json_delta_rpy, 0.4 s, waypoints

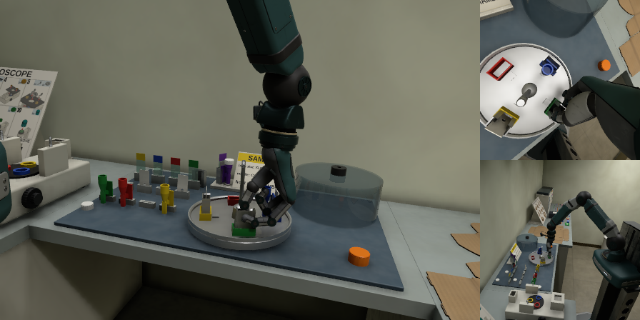R 370 -356 60, 1 65 -76, -9 -75 -65, 0, tips 17 47 118, 20 42 64, 4 47 119. Base. Camera -186 -270 313, 96 -12 -26, -10 -99 7

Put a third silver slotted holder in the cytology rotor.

{"arm": {"position": {"x": 0.5, "y": -0.2, "z": -0.1}, "rotation": {"roll": -0.2, "pitch": -0.1, "yaw": 0.0}, "thumb": {"thumb_x": -1.2, "thumb_y": -0.9, "thumb_z": 0.3}, "index": {"index_x": 0.0, "index_y": -0.1, "index_z": 0.0}, "middle": {"middle_x": -0.1, "middle_y": -7.3, "middle_z": -8.6}}, "base": {"forward": 0.1, "left": 0.0, "turn_left": 0.0}}
